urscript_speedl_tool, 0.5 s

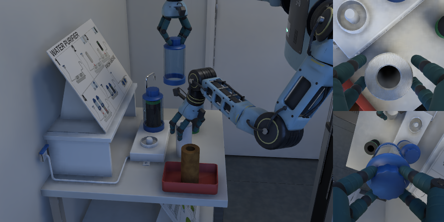R 23 340 1226, -1 100 0, -95 -1 -30, 28, tips 19 -22 130, 19 22 130, -19 20 130, -19 -22 130. L 53 615 1073, -23 94 24, 72 0 70, 61, tips 18 39 131, 19 -38 131, -19 -38 131, -19 38 131. Base. Camera 1496, -1 45 89, 100 1 0

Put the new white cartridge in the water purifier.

speedl(in_tool([0.000, 0.000, 0.000, 0.00, 0.00, 0.00]), a=5) # right
rq_move(225) # right
set_thumb([0.000, 0.000, 0.000]) # right
set_index([0.000, 0.000, 0.000]) # right
set_middle([0.000, 0.000, 0.000]) # right
set_ring([0.000, 0.002, 0.000]) # right
speedl(in_tool([0.000, 0.000, 0.000, 0.00, 0.00, 0.00]), a=5) # left
rq_move(173) # left
set_thumb([0.000, -0.025, -0.001]) # left
set_index([0.000, 0.025, 0.000]) # left
set_middle([0.000, 0.026, 0.000]) # left
set_ring([0.000, -0.025, 0.000]) # left
set_base([0.000, 0.000, 0.000])
